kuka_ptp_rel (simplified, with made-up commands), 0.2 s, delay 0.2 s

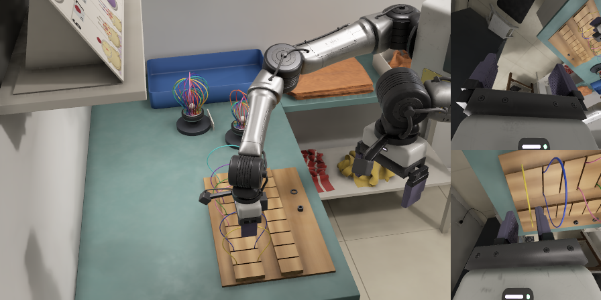R joints 87 16 -110 57 -81 71 -112, 662 -133 979, 0 0 -100, -47 -88 0, 33. L joints 117 28 -104 67 112 -99 38, 620 212 1328, 0 0 -100, 0 -100 0, 94. Torso joints 428. Base. Camera 1278 666 1976, -46 -65 -60, -80 59 -3

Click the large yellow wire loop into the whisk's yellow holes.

R: PTP_REL {A1 0.00, A2 0.03, A3 -0.01, A4 0.08, A5 -0.02, A6 -0.02, A7 0.05}
R: GRIP(0.3)
